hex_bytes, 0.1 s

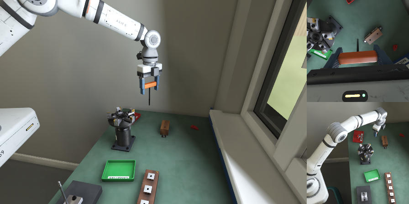R -13 255 670, 0 100 1, 75 -1 66, 75. Base. Camera 514, 1 43 90, 100 -2 0

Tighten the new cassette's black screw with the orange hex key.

8617297B97FA7FC657671800800800
